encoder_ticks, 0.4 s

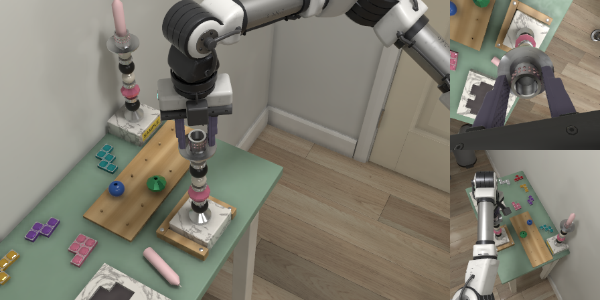R joints 24 115 -84 83 -65 98 121, 743 201 266, 0 0 -100, -85 -52 0, 38. Torso joints 563. Camera 447 782 977, 26 -61 -75, -92 -40 1
2318,3361,1094,2991,1306,3168,3425,38,563

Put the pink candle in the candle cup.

2312,3380,1105,2970,1314,3185,3415,38,563
